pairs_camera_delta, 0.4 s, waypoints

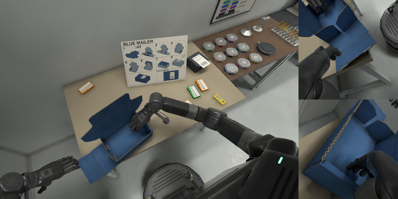R -43 152 899, -3 35 93, -77 59 -25, 83, tips 15 -3 124, 21 94 127, 4 96 126, -13 97 121, -28 97 106. L -404 364 704, -12 58 81, -76 47 -45, 96, tips 15 37 106, 21 -130 107, 4 -130 108, -13 -131 105, -31 -125 83. Base. Camera 885, 1 -51 -86

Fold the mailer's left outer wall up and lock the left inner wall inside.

R: position x=-2 y=+7 z=+9 rotation rx=-5.1 ry=+3.2 rz=-1.4 grip=+1 thumb thumb_x=+0 thumb_y=+0 thumb_z=+0 index index_x=+0 index_y=+3 index_z=-2 middle middle_x=+0 middle_y=+1 middle_z=+0 ring ring_x=+0 ring_y=+1 ring_z=+1 little little_x=+0 little_y=+1 little_z=-1 | L: position x=-16 y=+47 z=+54 rotation rx=-0.8 ry=-0.4 rz=+0.2 thumb thumb_x=+0 thumb_y=+0 thumb_z=+0 index index_x=+0 index_y=+0 index_z=+0 middle middle_x=+0 middle_y=+0 middle_z=+0 ring ring_x=+0 ring_y=+0 ring_z=+0 little little_x=+0 little_y=+0 little_z=+0
